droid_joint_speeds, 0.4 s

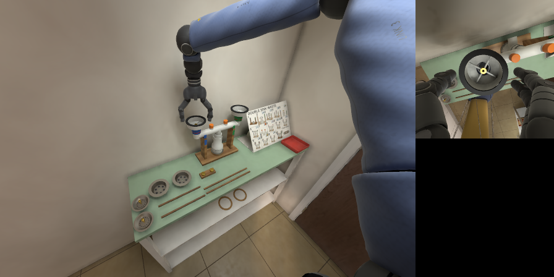R joints 126 18 -121 95 -68 30 -106, 805 -41 340, 4 0 -100, 1 -100 0, 122, tips 0 -73 177, 15 71 178, -15 71 178. Torso joints 729. Base. Head -8 38. Camera 143 -15 717, 78 -10 -62, -13 -99 0

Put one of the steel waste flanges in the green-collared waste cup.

[0.05, 0.00, 0.05, 0.02, -0.06, 0.05, 0.10, 0.19, 0.000, 0.000, 0.000, 0.000, 0.000, 0.000, 0.000, 0.000, 0.000, 0.000, 0.000, 0.000, 0.000, 0.00, 0.00]
